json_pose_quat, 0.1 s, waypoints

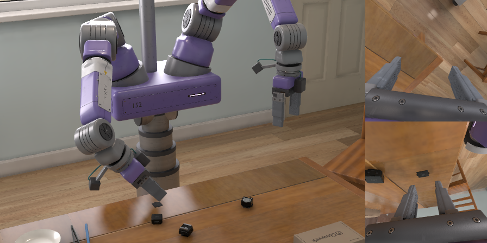R 568 -231 40, 0 64 -77, -100 0 0, 36. L 512 190 143, 0 0 -100, -50 87 0, 94. Camera 1715 -679 691, -85 39 -36, 42 91 -2
{"right": {"position": [0.568, -0.231, 0.040], "rotation": [0.240, -0.665, 0.665, 0.241], "gripper": 0.036}, "left": {"position": [0.512, 0.190, 0.143], "rotation": [0.002, 0.259, -0.966, -0.002], "gripper": 0.094}}

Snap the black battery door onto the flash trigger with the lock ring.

{"right": {"position": [0.569, -0.228, 0.025], "rotation": [0.241, -0.664, 0.667, 0.239]}, "left": {"position": [0.512, 0.190, 0.142], "rotation": [0.004, 0.259, -0.966, 0.001]}}
